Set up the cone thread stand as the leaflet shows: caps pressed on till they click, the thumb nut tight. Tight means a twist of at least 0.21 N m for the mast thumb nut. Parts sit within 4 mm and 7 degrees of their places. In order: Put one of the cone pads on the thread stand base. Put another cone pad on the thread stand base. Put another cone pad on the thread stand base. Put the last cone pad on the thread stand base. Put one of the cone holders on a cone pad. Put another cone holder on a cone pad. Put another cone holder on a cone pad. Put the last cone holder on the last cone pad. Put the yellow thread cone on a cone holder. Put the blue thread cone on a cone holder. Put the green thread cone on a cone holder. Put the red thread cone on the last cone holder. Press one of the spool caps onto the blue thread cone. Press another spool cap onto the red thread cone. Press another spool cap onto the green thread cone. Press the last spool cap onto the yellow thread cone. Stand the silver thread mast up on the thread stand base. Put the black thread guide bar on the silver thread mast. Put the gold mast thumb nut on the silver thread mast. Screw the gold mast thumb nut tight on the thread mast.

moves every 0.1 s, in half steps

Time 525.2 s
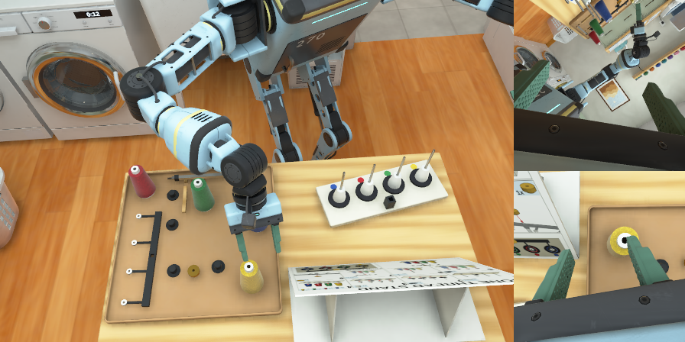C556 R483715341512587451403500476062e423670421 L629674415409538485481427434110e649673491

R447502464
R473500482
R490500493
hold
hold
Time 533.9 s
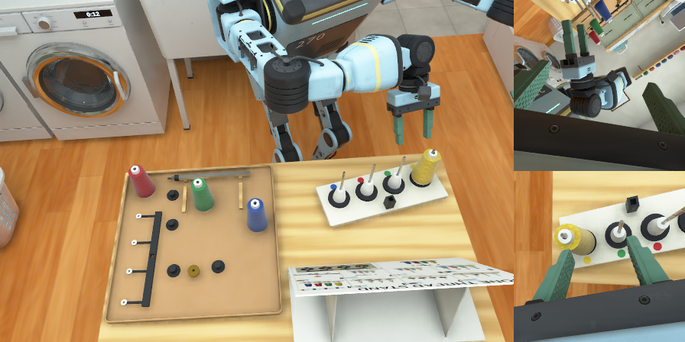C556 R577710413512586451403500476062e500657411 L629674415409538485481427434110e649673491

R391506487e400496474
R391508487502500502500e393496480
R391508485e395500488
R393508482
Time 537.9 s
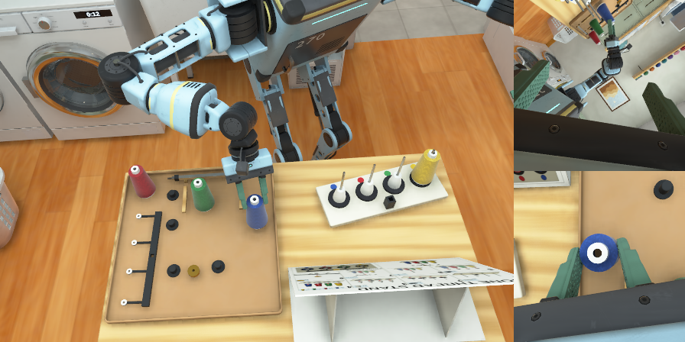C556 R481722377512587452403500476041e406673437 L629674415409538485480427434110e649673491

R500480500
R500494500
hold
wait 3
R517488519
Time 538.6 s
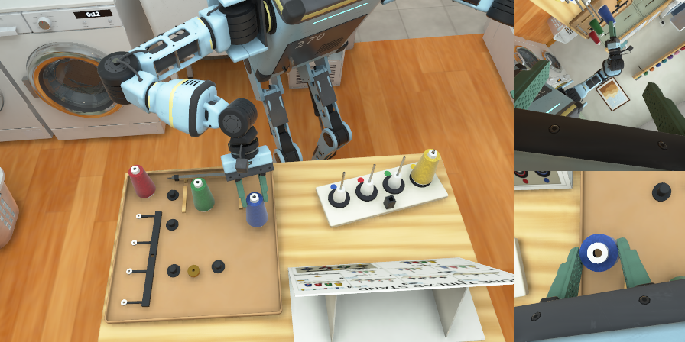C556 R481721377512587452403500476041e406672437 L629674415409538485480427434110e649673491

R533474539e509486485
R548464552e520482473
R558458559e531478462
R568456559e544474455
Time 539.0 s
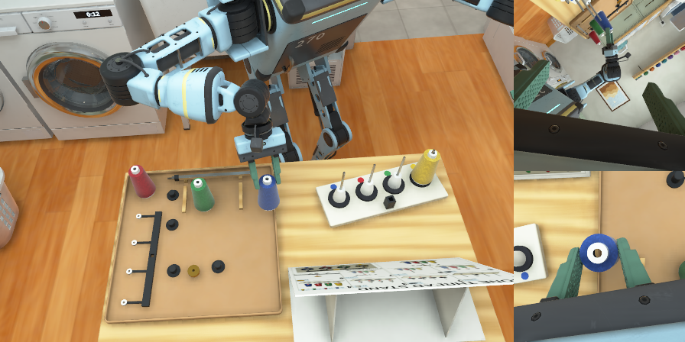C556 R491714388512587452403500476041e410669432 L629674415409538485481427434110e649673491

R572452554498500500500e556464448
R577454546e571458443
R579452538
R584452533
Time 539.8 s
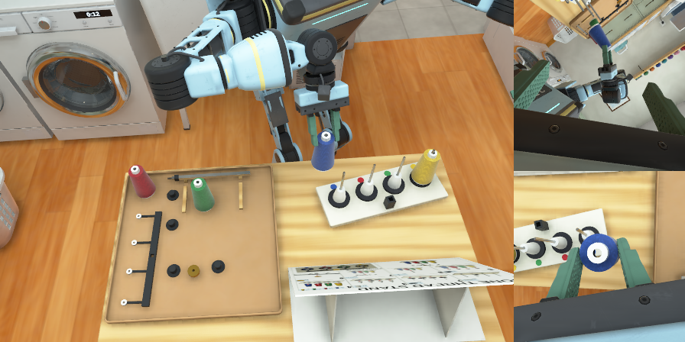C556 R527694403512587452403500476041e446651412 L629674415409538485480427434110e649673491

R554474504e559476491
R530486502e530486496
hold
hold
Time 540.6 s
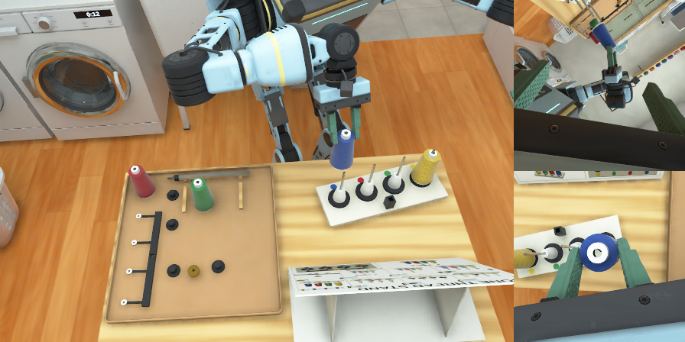C556 R535690398513587452403501476041e453649410 L629674415409538485480427434110e649673491

R507520462500500498500
R504548480500500498500
R500576494
R500596502e501542490
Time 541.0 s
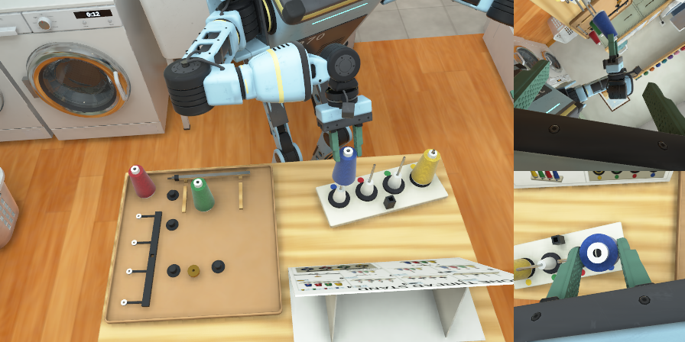C556 R536700393513587452403502476041e453655409 L629674415409538485480427434110e649673491

R500600502e503542490
R500580502e503532492
R500560500
R500546500
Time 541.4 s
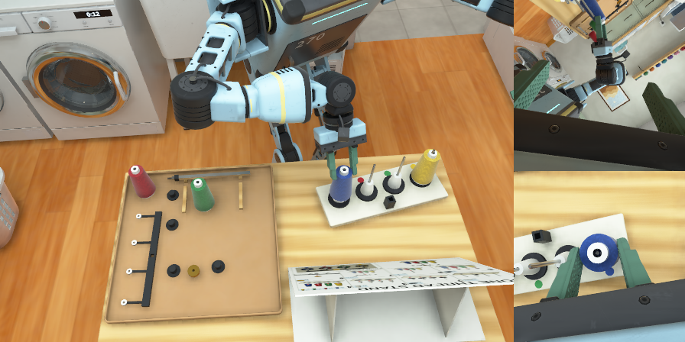C556 R536719393513587452403502476041e454663407 L629674415409538485481427434110e649674491

R500532500
R500518502
hold
hold
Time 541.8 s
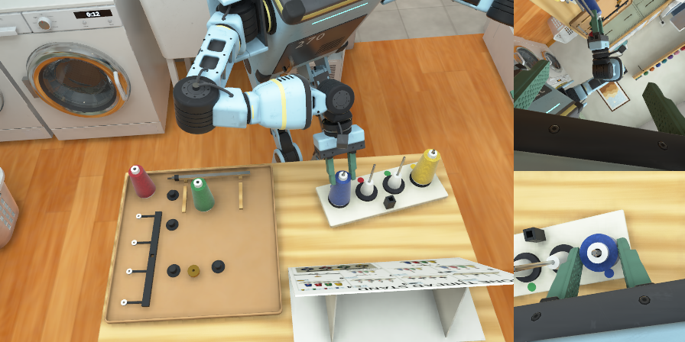C556 R536723393513587452403502476041e454665407 L629674415409538485480427434110e649673491

R500500500
R500500500500500500517
hold
hold
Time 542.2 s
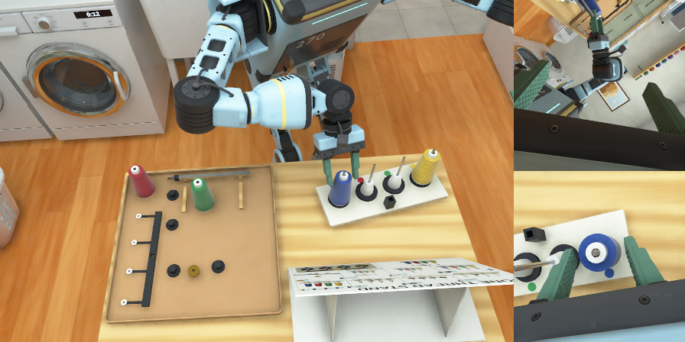C556 R536723393513587452403502476058e454665407 L629674415409538485480427434110e649673491

hold
R498496502
R495480518
R487458533500500500504
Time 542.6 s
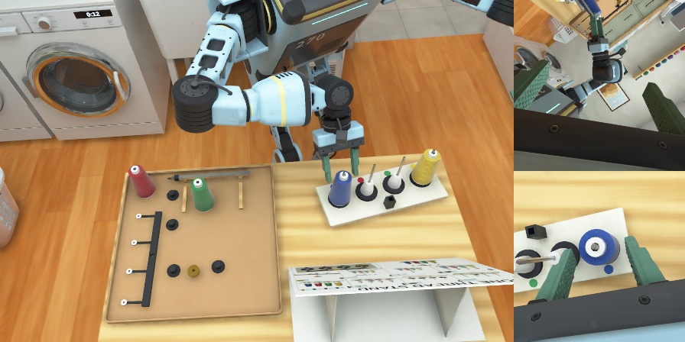C556 R536720396513587452403502476058e454664407 L629674415409538485480427434110e649673491

R476442526500500502500
R459436507498500504500e459468515
R433462485e428484524
R412492469e401504536
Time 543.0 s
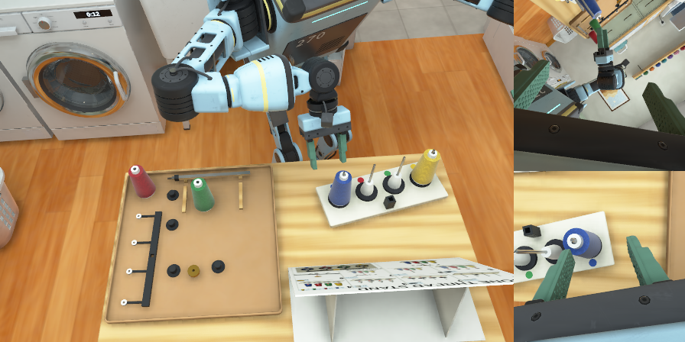C556 R524710396512586451403500476062e444659410 L629673415409538485481427435110e649673491

R400508464502500500500
R398508466
R400504470
R397508478
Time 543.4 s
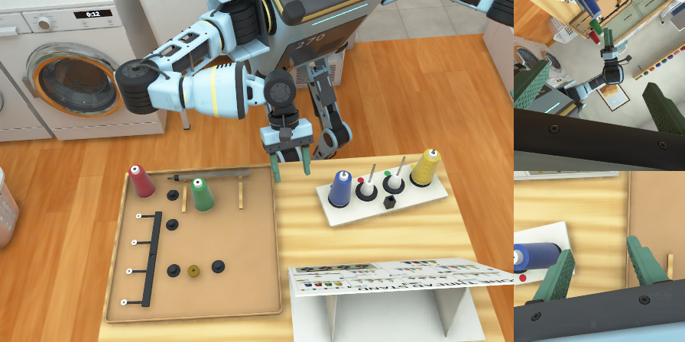C556 R502712389512587451403500476062e422665422 L629674415409538485480427434110e649674491

R397508484
R394508490
R396508498
R395506504
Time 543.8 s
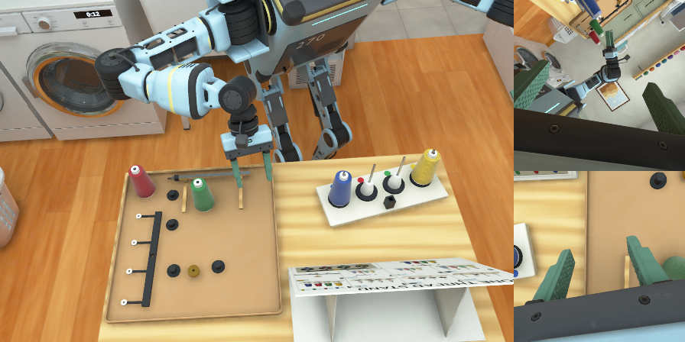C556 R479713387512586451403500476062e404672440 L629674415409538485481427434110e649674491

R397506510
R396508516502500500500
R396508520e461534609
R400508520
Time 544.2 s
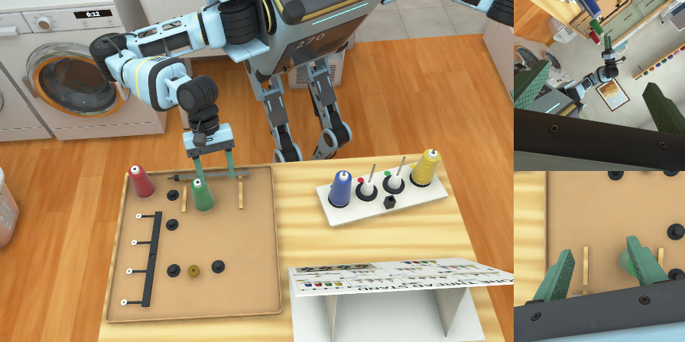C556 R456715391512587451403500476062e393679463 L629673415409538485481427435110e649673491

R416506518
R435506513
R465502505
R488502501
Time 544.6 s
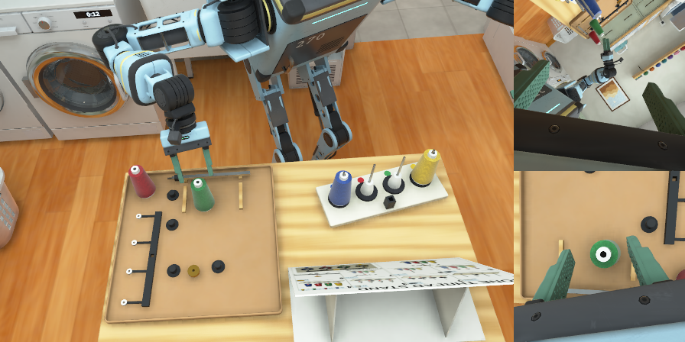C556 R445716393512587451403500476062e390682478 L629674415409538485481427434110e649673491

hold
R500500500
R500504500
R500526502
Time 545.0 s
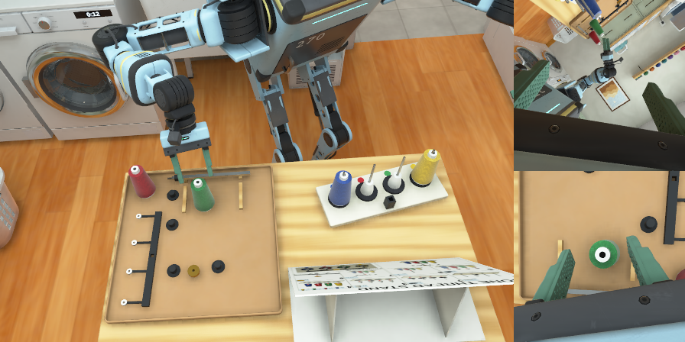C556 R445716393512587451403499476062e390682478 L629674415409538485480427434110e649673491

R498550504e499508514
R498558504e499510514
R500552502e499506508
R502530500
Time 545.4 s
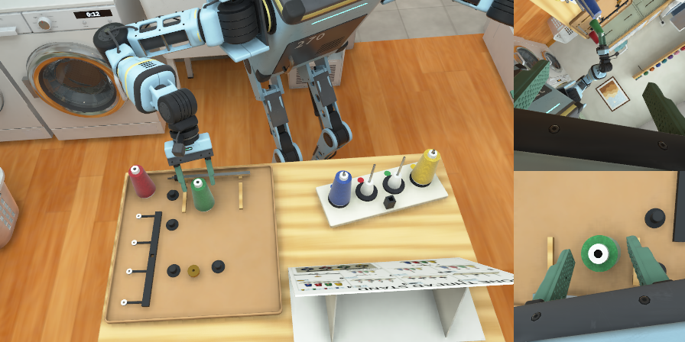C556 R444728394512587452403500476062e390683480 L629674415409538485480427434110e649673491

R500510500
hold
R500500502500500498460
R500500500500500498460
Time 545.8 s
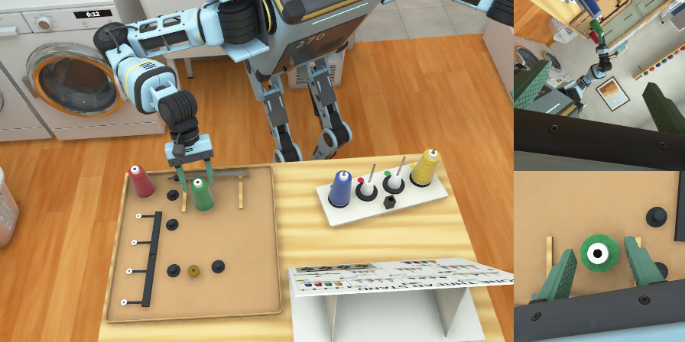C556 R445728394512587451403500476049e390683480 L629674415409538485480427434110e649673491

R500500500500500500460
R500500500500500502460
R500498500500500500490
R500486500500500500490
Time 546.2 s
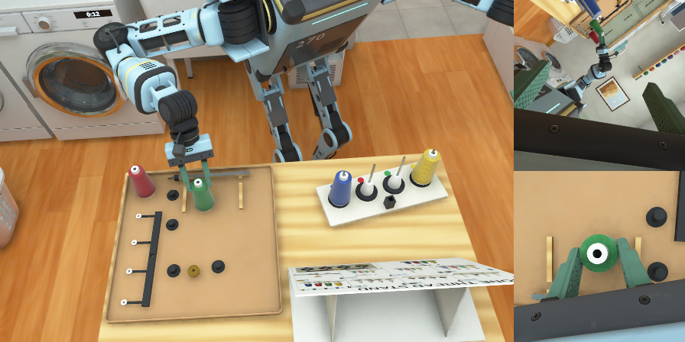C556 R445728394512587452403500476041e390683480 L629674415409538485480427434110e649673491

R500470500500500500490
R500464498
R500468500
R500480500
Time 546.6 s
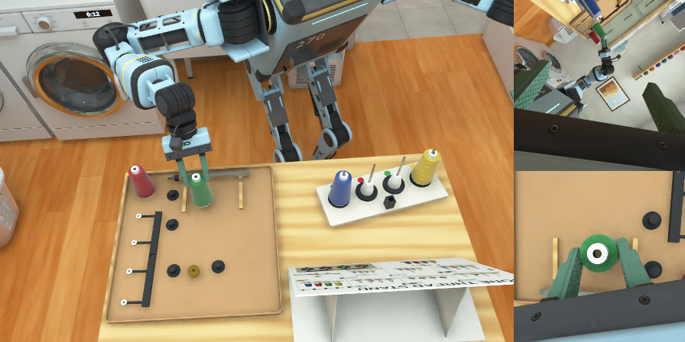C556 R444721394512587452403500476041e390683479 L629674415409538485480427434110e649673491

hold
hold
hold
R502470500
R508438501e504500480
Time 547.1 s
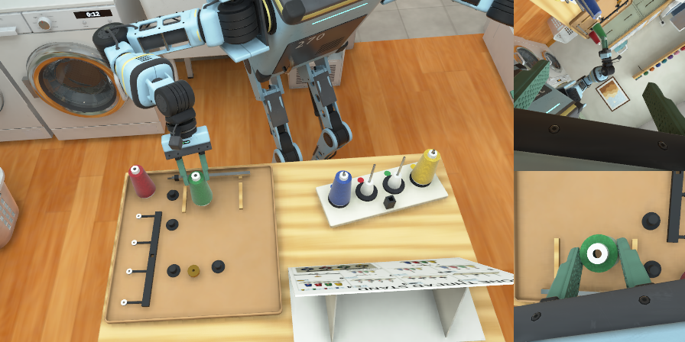C556 R445718394512587452403500476041e390682479 L629674415409538485480427434110e649673491

R522416502e503498466
R540410505e508488444
R563422509
R583438511
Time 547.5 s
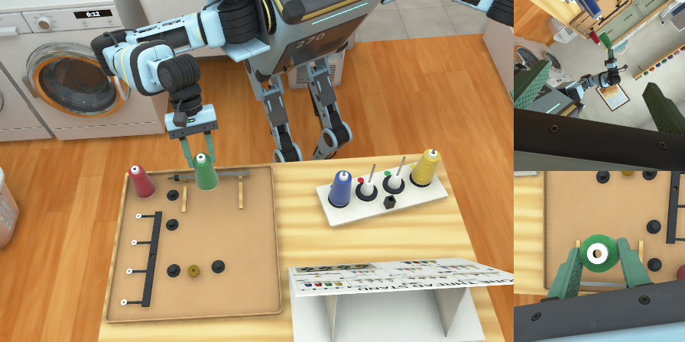C556 R453701395512587452403500476041e391680468 L629674415409538485480427434110e649673491

R597462514
R603480516500500502500
R605488516
R607492514
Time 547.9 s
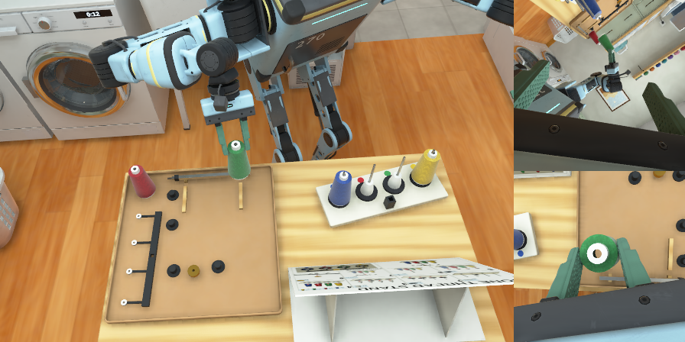C556 R475695398511587452403499476041e400671447 L629674415409538485480427434110e649673491

R607492514
R607492516e582454406
R607492516498500500500e595448413
R607492514
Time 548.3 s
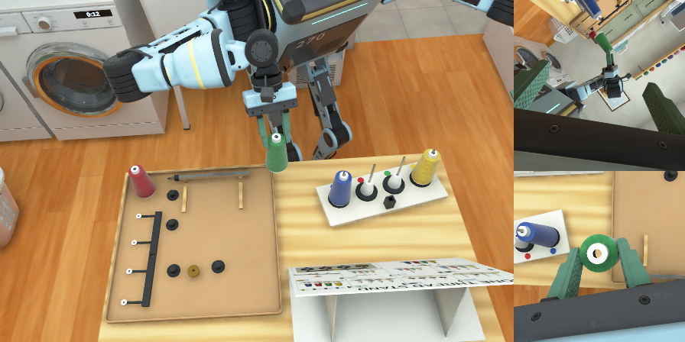C556 R499693401511587451403499476041e417661426 L629674415409538485480427434110e649673491

R607494514
R607492514
R605492514e612468453
R607492516e619468463
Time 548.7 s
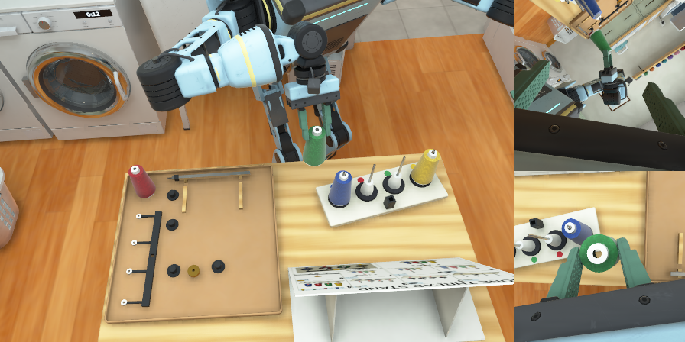C556 R522692404511587452403499476041e442654413 L629674415409538485480427434110e649673491

R607492516e616472473
R607492516498500498500e616476483
R607492514e615478493
R607494514e610482501
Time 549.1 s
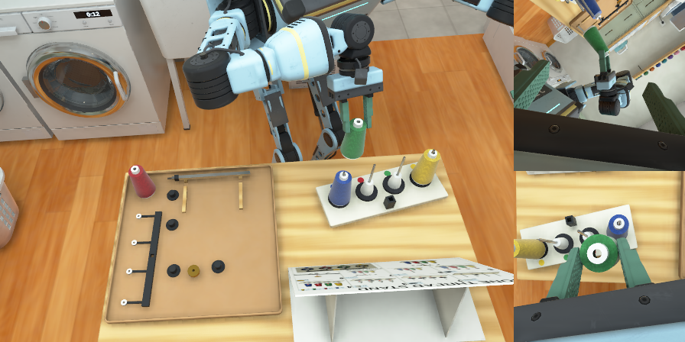C556 R545690408512587451403500476041e467648408 L629674415409538485480427434110e649673491

R607492514
R603492516
R587492513
R567494509
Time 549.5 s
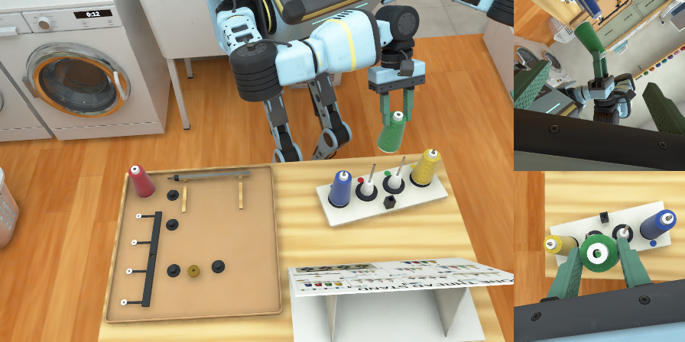C556 R567689411511587452403500476041e489646411 L629674415409538485480427434110e649673491

R534496503
R510498501
hold
hold
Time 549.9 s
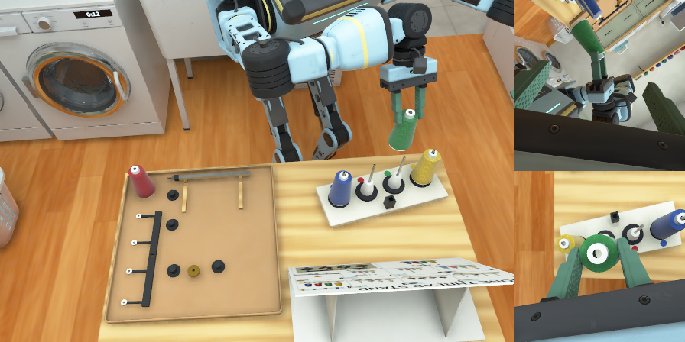C556 R572689412512587452403500476041e494646412 L629674415409538485480427434110e649673491

R506502476
R512504453502500498500
R512514455
R508528473
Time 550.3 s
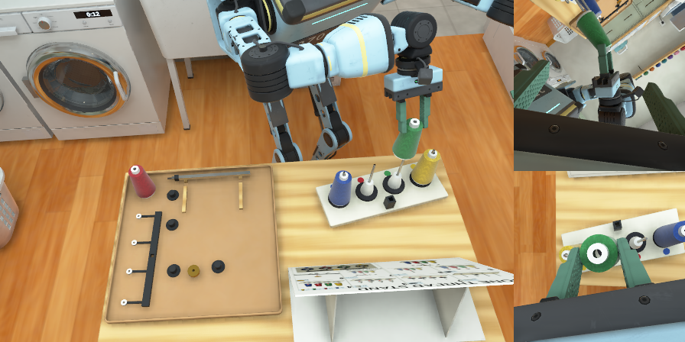C556 R573689405513587453403501476041e493648411 L629674415409538485480427434110e649673491

R503556488
R500580496e501536490
R498596500e503542490
R498598500e501546490
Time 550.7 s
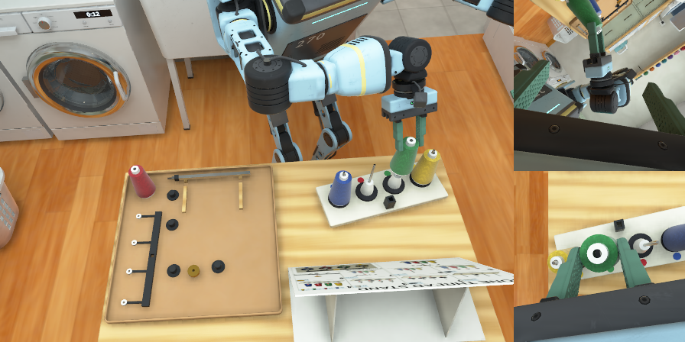C556 R574706403513587452403501476041e493656409 L629674415409538485480427434110e649673491

R500584502
R500558502
R500540500
R500536500
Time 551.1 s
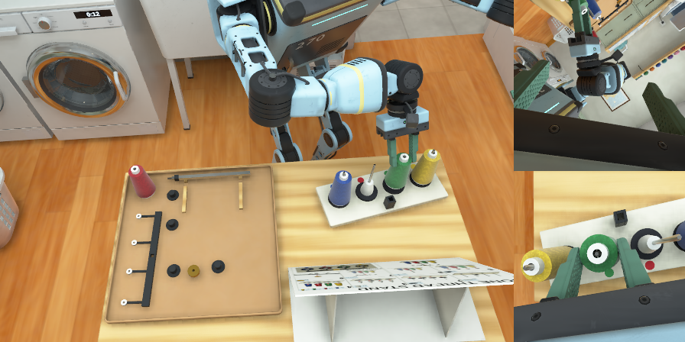C556 R574720403513587452403501476041e494663408 L629674415409538485480427434110e649674491

R500520500
hold
hold
R500500500500500500517
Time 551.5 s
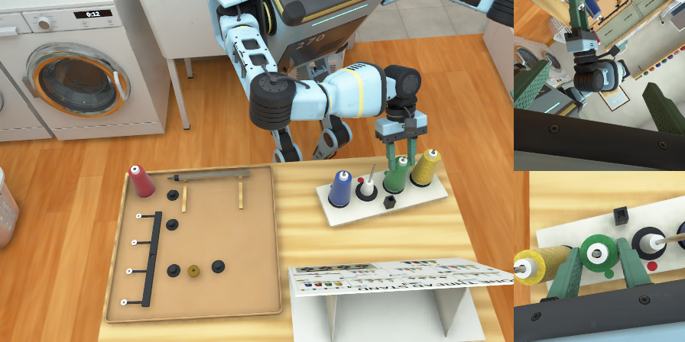C556 R574723403513587452403501476041e494665408 L629674415409538485480427434110e649674491

hold
hold
hold
R498496504
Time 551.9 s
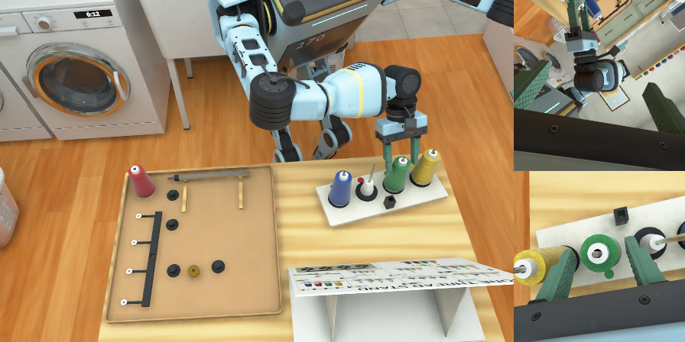C556 R574723403513587452403501476058e494665408 L629674415409538485480427434110e649674491

R494478522
R487456535500500500504
R472440524
R452438500498500502500
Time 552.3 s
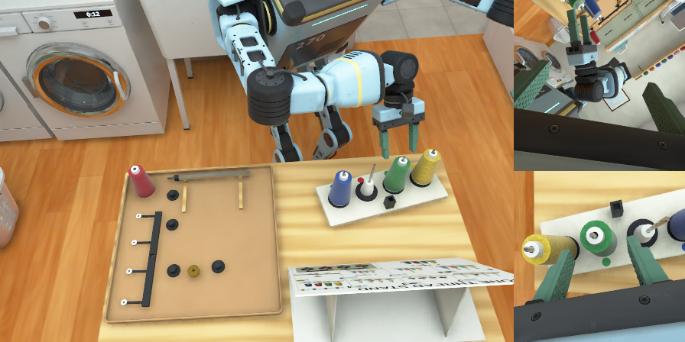C556 R571715408513587452403501476062e492661408 L629674415409538485481427434110e649674491

R425460480e428470492
R404486468500500502500
R397498464
R393502464
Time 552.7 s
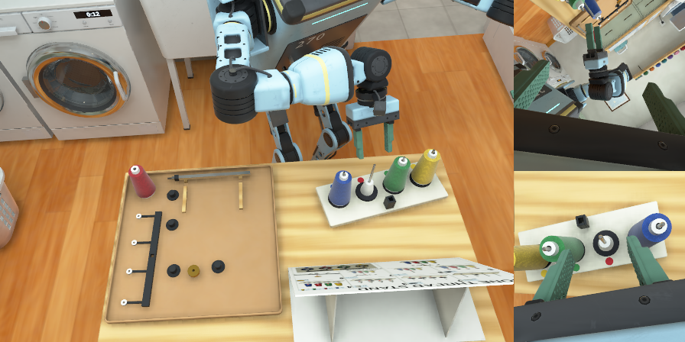C556 R552709402512586451403500476062e472657406 L629674415409538485481427434110e649673491

R395498464
R397498464e386506519
R397500464e388508527
R397500464e387516535
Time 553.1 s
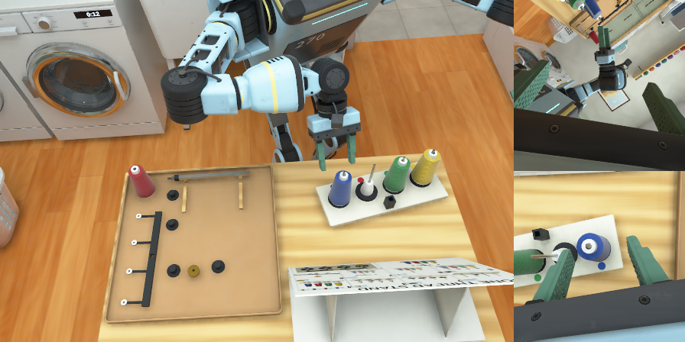C556 R529709394512586451403500476062e446660410 L629674415409538485481427434110e649673491

R397500464e390516546
R395502464502500500500
R394498470
R394496476
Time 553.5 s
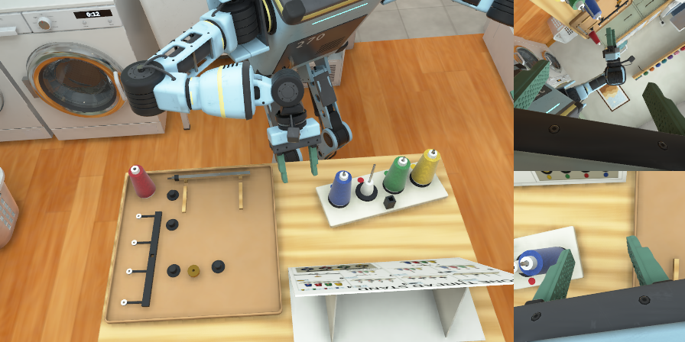C556 R506709387513586451403500476062e423664421 L629674415409538485480427434110e649673491

R391500483
R390500489
R390500497
R391500506
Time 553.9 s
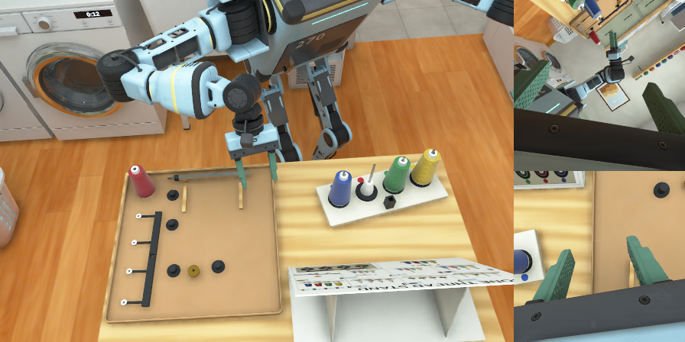C556 R482709384512586451403500476062e404671439 L629674415409538485481427434110e649673491

R391498514
R394498520e452534605
R394500526e460542607
R393500530
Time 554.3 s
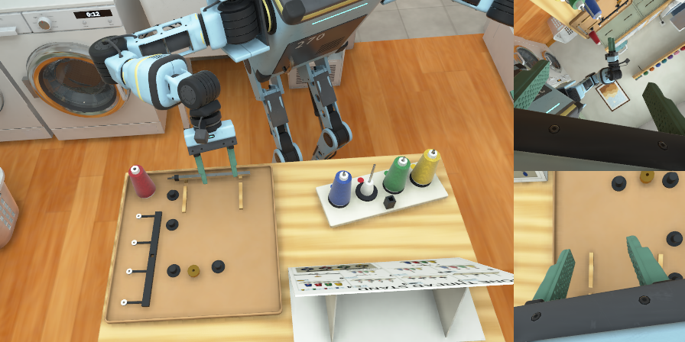C556 R458709389512586451403500476062e393678462 L629674415409538485481427434110e649673491

R395500530502500500500
R393502530
R393500530e495528590
R395500530e499530586
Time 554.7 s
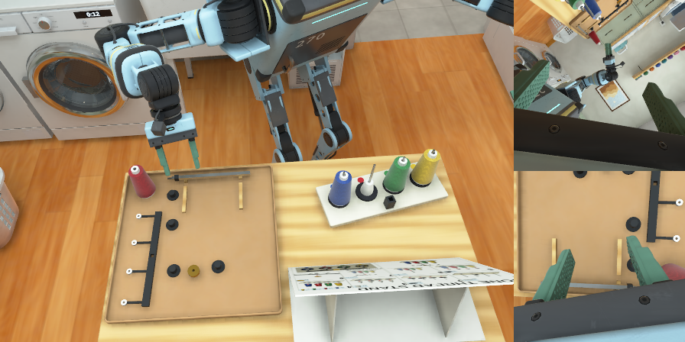C556 R435709396512587451403500476062e390685484 L629674415409538485481427434110e649673491

R395500530e504524577
R393500530e507518567
R393506532e510518557
R401512528e510518547
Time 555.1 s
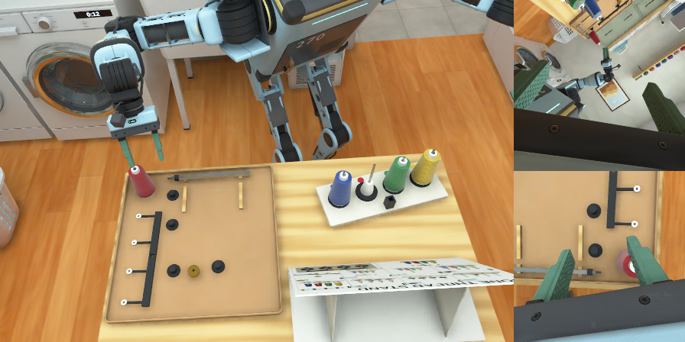C556 R412709403512587451403500476062e391690499 L629674415409538485481427434110e649673491

R432530519e509516535
R463544511e508514525
R486532503e505510512
R498512500
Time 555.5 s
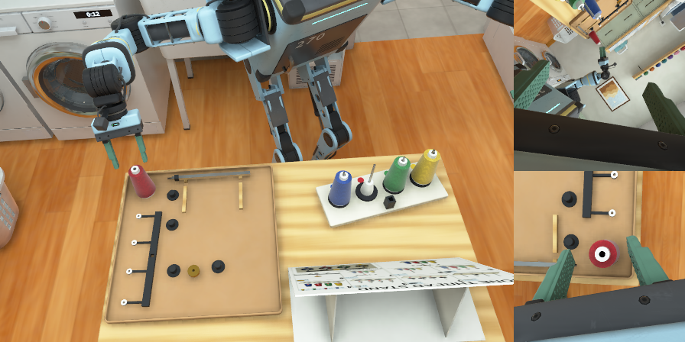C556 R402715406512587451403500476062e393693505 L629674415409538485480427434110e649673491

hold
hold
R500526502
R500552504
